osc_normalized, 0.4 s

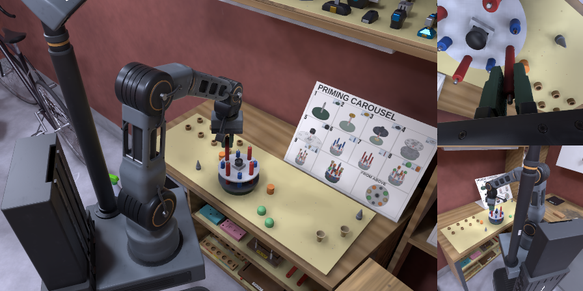R 337 223 161, 0 0 -100, -96 29 0, 13. Base. Camera 79 -675 922, 19 74 -64, 97 -26 -2

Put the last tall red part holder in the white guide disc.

[0.001, 0.002, -0.058, 0.000, 0.000, 0.000, 1.00, 0.000, 0.000, 0.000]
